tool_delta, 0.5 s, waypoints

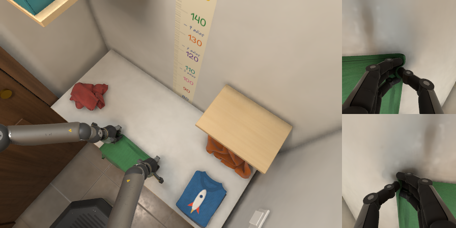R -74 1146 159, 21 93 29, -58 36 -73, 0, tips 0 -6 142, 23 3 144, 0 12 147, -23 5 145. L -278 1146 318, 23 93 27, 58 -36 73, 0, tips 0 5 142, 23 -3 144, 0 -13 148, -23 -1 144. Base. Camera 1176, 1 94 35, 100 -1 0

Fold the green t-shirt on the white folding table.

R500493502501500500499t500507497i500500500m500492497r500498499 L500507502499500500501t500493497i500501500m500511496r500500500 B500500500
